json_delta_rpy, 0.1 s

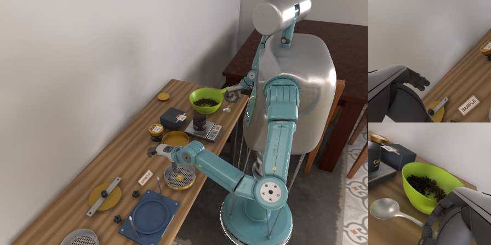R 243 -368 60, 13 30 -95, 98 -21 6, 0, tips 18 35 107, 19 53 108, 7 45 65. L 452 329 248, 28 -10 -95, -90 32 -30, 96, tips 15 12 123, 21 -106 124, 4 -106 125. Base. Camera 156 997 1076, 21 -73 -65, -97 -23 -6

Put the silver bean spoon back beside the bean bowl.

{"right": {"position": {"x": 0.7, "y": 0.4, "z": -0.7}}}
